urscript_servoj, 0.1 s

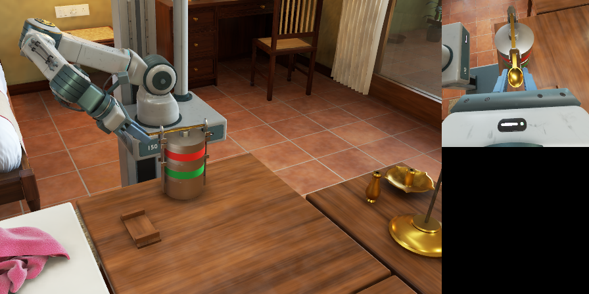R joints -84 -66 -89 102 -21 79 -84, 430 -167 997, 6 69 -72, 99 -10 -1, 30. Torso joints 451. Base. Camera 1379 -483 1530, -75 43 -50, 49 87 2
servoj([-1.4748, -1.1466, -1.5503, 1.7860, -0.3711, 1.3830, -1.4632])
rq_move(185)
set_torso([0.451])
set_base([0.000, 0.000, 0.0000])

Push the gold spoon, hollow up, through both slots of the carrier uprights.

servoj([-1.4740, -1.1497, -1.5521, 1.7830, -0.3715, 1.3865, -1.4661])
rq_move(254)
set_base([0.000, 0.000, 0.0005])
